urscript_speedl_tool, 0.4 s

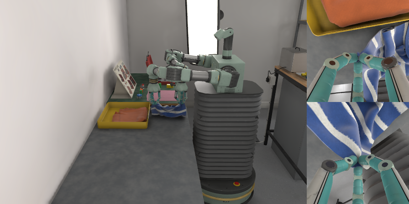R 189 694 1764, 0 100 0, 96 0 29, 4, tips 0 -9 147, 9 5 146, -9 5 147. L -6 694 1754, 0 100 -1, -30 1 95, 4, tips 0 12 146, 8 -3 147, -8 -4 146. Base. Camera 1542, -1 37 93, 100 2 0

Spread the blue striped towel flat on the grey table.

speedl(in_tool([0.020, 0.006, -0.086, 0.00, 0.00, -0.18]), a=5) # right
rq_move(212) # right
set_thumb([0.000, 0.000, 0.000]) # right
set_index([0.000, 0.000, 0.000]) # right
set_middle([0.000, 0.000, 0.000]) # right
speedl(in_tool([0.009, -0.002, -0.087, 0.00, 0.00, -0.18]), a=5) # left
rq_move(215) # left
set_thumb([0.000, 0.000, 0.000]) # left
set_index([0.000, 0.000, 0.000]) # left
set_middle([0.000, 0.000, 0.000]) # left
set_base([0.000, 0.000, 0.000])
